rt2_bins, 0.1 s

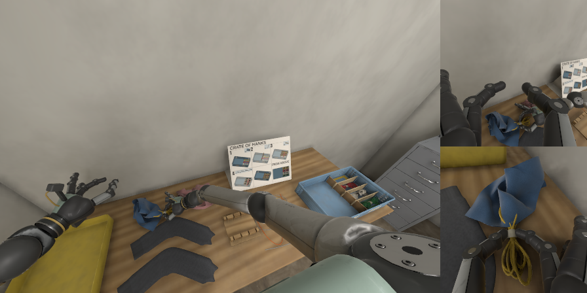R 607 126 18, 27 74 -61, 96 -25 13, 9, tips 0 -18 145, 23 99 132, 0 9 145, -23 96 135. L 555 238 398, 85 -48 -21, -49 -87 0, 28, tips 0 24 145, 23 -103 129, 0 -22 147, -23 -102 129. Base. Camera 133 -26 818, 73 -26 -64, -33 -94 0

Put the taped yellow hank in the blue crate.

0 128 128 130 128 128 128 254 128 128 128 128 125 130 128 128 129 128 127 129 128 128 128 128 128 128 199 128 128 128 128 128 128 128 128 128 128 128 128 128 128 128
